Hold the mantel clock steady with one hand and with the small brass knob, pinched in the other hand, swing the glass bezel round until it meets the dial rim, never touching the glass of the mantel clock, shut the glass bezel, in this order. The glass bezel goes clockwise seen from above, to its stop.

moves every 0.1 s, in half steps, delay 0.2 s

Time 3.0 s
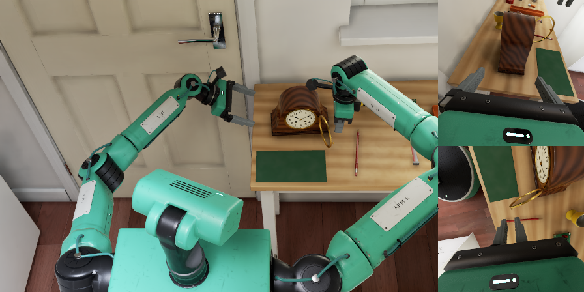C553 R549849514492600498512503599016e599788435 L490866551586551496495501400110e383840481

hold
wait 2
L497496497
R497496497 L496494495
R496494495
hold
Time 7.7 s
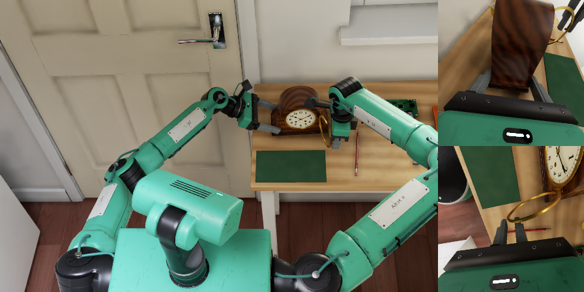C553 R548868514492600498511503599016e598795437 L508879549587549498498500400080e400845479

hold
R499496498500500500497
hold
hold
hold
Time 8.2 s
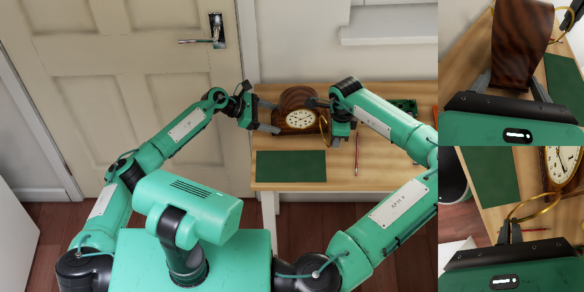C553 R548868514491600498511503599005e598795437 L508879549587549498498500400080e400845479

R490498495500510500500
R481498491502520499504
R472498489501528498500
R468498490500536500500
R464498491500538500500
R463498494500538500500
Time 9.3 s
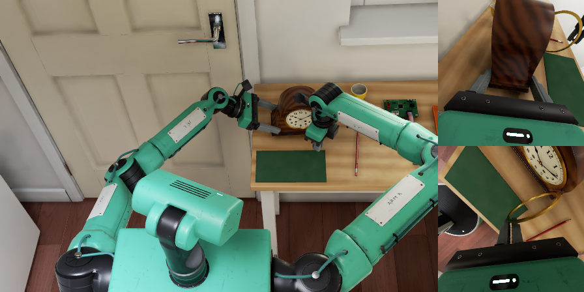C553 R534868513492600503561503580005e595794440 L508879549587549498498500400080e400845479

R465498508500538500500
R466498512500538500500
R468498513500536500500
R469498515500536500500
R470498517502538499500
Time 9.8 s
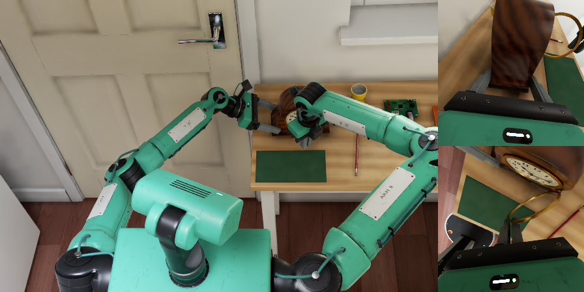C553 R526868516494600505583503555005e590792446 L508879549587549498498500400080e400845479

R472498518502538499500
R473498520500536500500
R476498524500536500500
R476498526500538500500e466496526
R478498525501538502500e467494524
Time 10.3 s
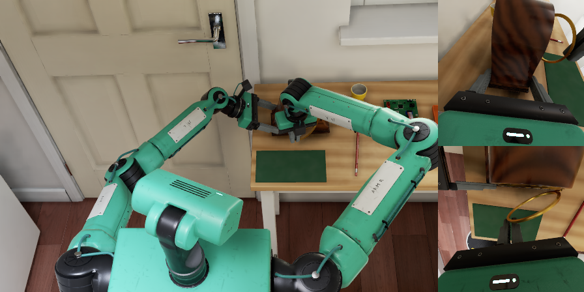C553 R518868522496600507598502519005e583791453 L508879549587549498498500400080e400845479

R481498526502538499500e467498524
R483498528502536499500
R485498529500536500500
R489498526501532502500
R491498521500526500500
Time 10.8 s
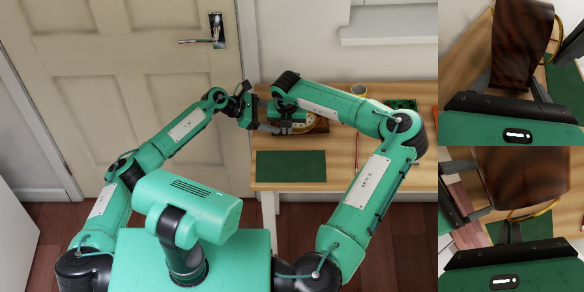C553 R513868530499600509598502482005e575790459 L508879549587549498498500400080e400845479

R494498516500520500500
R495498510502514499500
R495498505502508499500
hold
hold
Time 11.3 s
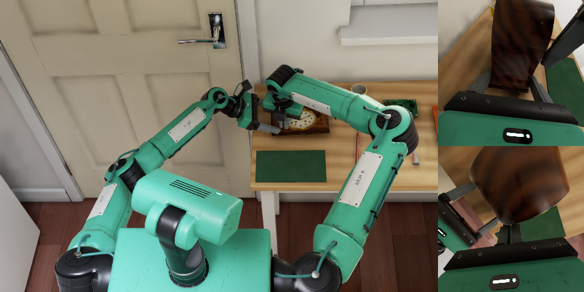C553 R512868535501600508593502462005e570790462 L508879549587549498498500400080e400845479

R497498503502498501511 L499498498502500499526
hold
hold
R499498496500500500500
R500490494 L491492496
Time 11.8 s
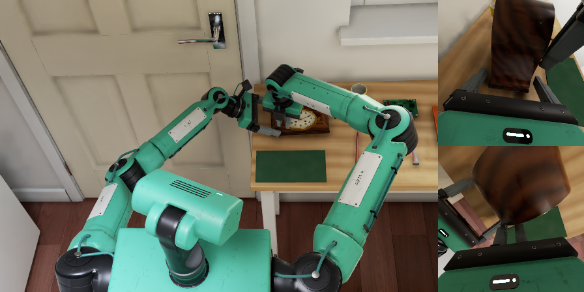C553 R512868536501600509592503462016e570790463 L508879549587549498497500400101e400845479

R499480490 L480486497
R498464484 L466474497
R499444482 L451458497500500500500
R499430482 L445446497
R499426482 L448440498
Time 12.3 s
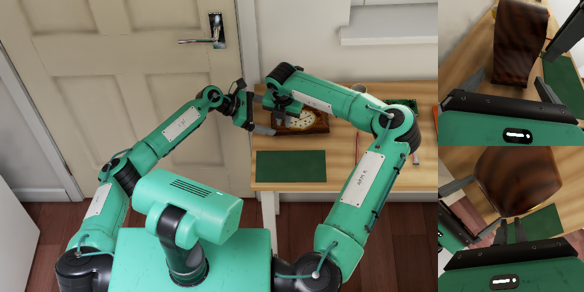C553 R512864534501600509592503462016e571788461 L505876549587549498498500400106e395845479

R498432484e498466492 L456442498
R499444488 L466450497
R500462492 L478466496
R501482496 L489484499
hold
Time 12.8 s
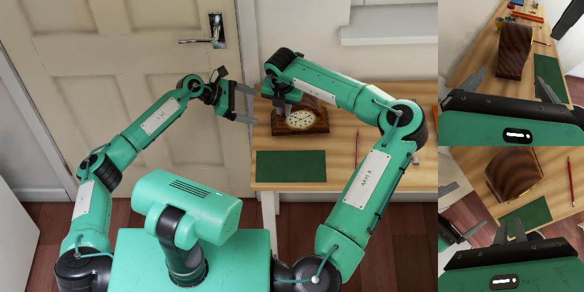C553 R512845530501600509592503462016e573779457 L491861549587550498498500400106e381840481

L499498498
hold
hold
hold
hold
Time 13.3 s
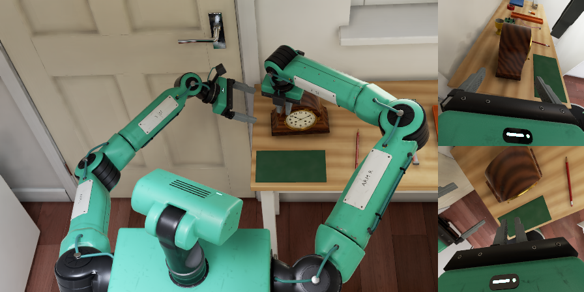C553 R512844530501600509592503462016e574778457 L491860549587549498498500400106e380839481

hold
hold
hold
hold
hold
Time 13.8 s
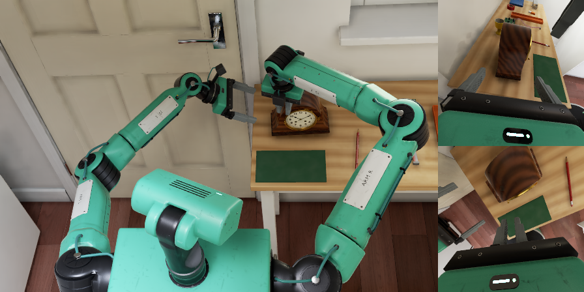C553 R512844530501600509592503462016e574778457 L491860549587549498498500400106e380839481

done
